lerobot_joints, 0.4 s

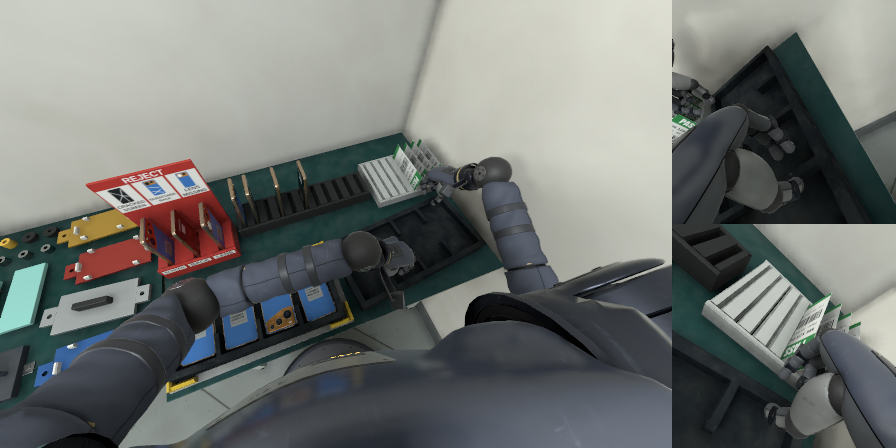R joints -1 32 16 98 45 -68 -20, 484 -434 63, 0 0 -100, 99 16 1, 18, tips 15 24 125, 15 69 126, 6 44 74, -10 40 66, -22 39 59. L joints 42 -3 -87 94 34 -62 13, 291 -227 64, 0 0 -100, -16 99 0, 28, tips 15 -26 125, 23 -68 125, 6 -68 125, -10 -40 66, -21 -39 60. Torso joints 778. Base. Camera 116 -21 674, 50 -15 -85, -29 -96 0
{"right_j1.pos": -1.3, "right_j2.pos": 32.2, "right_j3.pos": 15.9, "right_j4.pos": 97.7, "right_j5.pos": 44.6, "right_j6.pos": -68.3, "right_j7.pos": -19.7, "right_grip.pos": 18, "right_thumb_x.pos": 14.7, "right_thumb_y.pos": 23.9, "right_thumb_z.pos": 124.5, "right_index_x.pos": 15.3, "right_index_y.pos": 69.3, "right_index_z.pos": 125.7, "right_middle_x.pos": 6.2, "right_middle_y.pos": 43.8, "right_middle_z.pos": 74.3, "right_ring_x.pos": -9.9, "right_ring_y.pos": 39.8, "right_ring_z.pos": 66.0, "right_little_x.pos": -21.6, "right_little_y.pos": 39.4, "right_little_z.pos": 59.3, "left_j1.pos": 41.5, "left_j2.pos": -2.9, "left_j3.pos": -86.7, "left_j4.pos": 94.5, "left_j5.pos": 33.8, "left_j6.pos": -61.6, "left_j7.pos": 13.4, "left_grip.pos": 29, "left_thumb_x.pos": 15.4, "left_thumb_y.pos": -25.7, "left_thumb_z.pos": 124.6, "left_index_x.pos": 23.4, "left_index_y.pos": -68.2, "left_index_z.pos": 125.2, "left_middle_x.pos": 5.8, "left_middle_y.pos": -68.3, "left_middle_z.pos": 125.1, "left_ring_x.pos": -9.5, "left_ring_y.pos": -40.1, "left_ring_z.pos": 65.8, "left_little_x.pos": -20.8, "left_little_y.pos": -39.0, "left_little_z.pos": 59.8, "t1.pos": 777.8, "forward.pos": 0.0, "left.pos": 0.0, "turn_left.pos": 0.0}

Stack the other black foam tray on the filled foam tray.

{"right_j1.pos": -1.3, "right_j2.pos": 32.2, "right_j3.pos": 15.9, "right_j4.pos": 97.7, "right_j5.pos": 44.6, "right_j6.pos": -68.4, "right_j7.pos": -19.7, "right_grip.pos": 18, "right_thumb_x.pos": 14.6, "right_thumb_y.pos": 24.0, "right_thumb_z.pos": 124.5, "right_index_x.pos": 15.0, "right_index_y.pos": 69.5, "right_index_z.pos": 125.7, "right_middle_x.pos": 6.2, "right_middle_y.pos": 43.8, "right_middle_z.pos": 74.3, "right_ring_x.pos": -9.9, "right_ring_y.pos": 39.7, "right_ring_z.pos": 66.0, "right_little_x.pos": -20.9, "right_little_y.pos": 39.5, "right_little_z.pos": 59.6, "left_j1.pos": 41.2, "left_j2.pos": -2.9, "left_j3.pos": -86.9, "left_j4.pos": 94.3, "left_j5.pos": 33.4, "left_j6.pos": -61.1, "left_j7.pos": 13.3, "left_grip.pos": 29, "left_thumb_x.pos": 15.3, "left_thumb_y.pos": -25.7, "left_thumb_z.pos": 124.6, "left_index_x.pos": 23.4, "left_index_y.pos": -68.3, "left_index_z.pos": 125.2, "left_middle_x.pos": 5.8, "left_middle_y.pos": -68.1, "left_middle_z.pos": 125.0, "left_ring_x.pos": -9.5, "left_ring_y.pos": -40.1, "left_ring_z.pos": 65.8, "left_little_x.pos": -20.6, "left_little_y.pos": -39.0, "left_little_z.pos": 59.9, "t1.pos": 777.9, "forward.pos": 0.0, "left.pos": 0.0, "turn_left.pos": 0.0}
